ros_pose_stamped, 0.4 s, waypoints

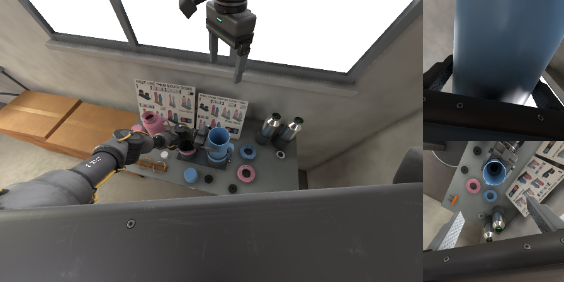R 472 -63 643, 0 0 -100, 88 48 0, 100. L 473 -70 248, -30 -95 0, 95 -30 0, 110. Base. Camera 116 -4 874, 49 -3 -87, -6 -100 0
right_pose: {position: {x: 0.4719, y: -0.0627, z: 0.6434}, orientation: {x: -0.509, y: -0.861, z: 0.002, w: 0.002}}
right_gripper: {position: 0.0999}
left_pose: {position: {x: 0.4729, y: -0.0698, z: 0.2481}, orientation: {x: 0.569, y: 0.417, z: -0.573, w: 0.417}}
left_gripper: {position: 0.1100}
base: {forward: 0.0000, left: 0.0000, turn_left: 0.000}

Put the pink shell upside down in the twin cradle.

right_pose: {position: {x: 0.4707, y: -0.0561, z: 0.6431}, orientation: {x: -0.473, y: -0.881, z: -0.010, w: -0.007}}
right_gripper: {position: 0.1099}
left_pose: {position: {x: 0.4777, y: -0.0526, z: 0.2477}, orientation: {x: 0.569, y: 0.418, z: -0.572, w: 0.418}}
